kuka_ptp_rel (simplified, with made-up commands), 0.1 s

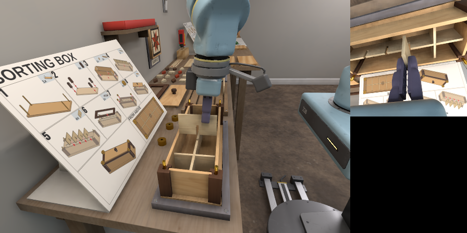R joints -25 31 5 116 -19 35 29, 472 217 112, 8 0 -100, 0 100 0, 4. Torso joints 528. Base. Camera 443 574 297, 23 -86 -46, -97 -22 -7

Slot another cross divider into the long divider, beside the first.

PTP_REL {A1 -0.06, A2 0.25, A3 -0.06, A4 0.04, A5 0.02, A6 -0.32, A7 0.17}
GRIP(0.0)
